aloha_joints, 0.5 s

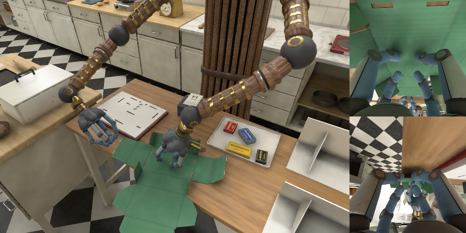R joints 53 55 -81 51 106 -75 -147, 754 -347 66, 9 74 -67, -70 53 48, 32, tips 0 -26 179, 25 0 179, 0 26 179, -26 0 179. L joints 18 74 -117 74 92 -40 -73, 715 -63 30, 4 -36 -93, 62 74 -26, 53, tips 0 36 178, 38 -1 179, 0 -37 179, -37 0 179. Torso joints 519. Base. Camera 1333 276 863, -69 -33 -65, -41 91 -3
[0.308, 1.298, -2.046, 1.286, 1.611, -0.705, -1.278, 0.27, 0.000, 0.036, 0.178, 0.038, -0.001, 0.179, 0.000, -0.037, 0.179, -0.037, 0.000, 0.179, 0.931, 0.951, -1.409, 0.883, 1.852, -1.308, -2.571, 0.16, 0.000, -0.026, 0.179, 0.025, 0.000, 0.179, 0.000, 0.026, 0.179, -0.026, 0.000, 0.179, 0.519, 0.000, 0.000, 0.000]

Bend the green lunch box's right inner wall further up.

[0.310, 1.277, -2.043, 1.267, 1.623, -0.700, -1.303, 0.34, 0.000, 0.050, 0.183, 0.046, -0.001, 0.182, 0.000, -0.037, 0.179, -0.037, 0.000, 0.179, 0.909, 0.935, -1.395, 0.847, 1.854, -1.304, -2.591, 0.16, 0.000, -0.026, 0.179, 0.026, 0.000, 0.179, 0.000, 0.026, 0.179, -0.027, 0.000, 0.179, 0.518, 0.000, 0.000, 0.000]
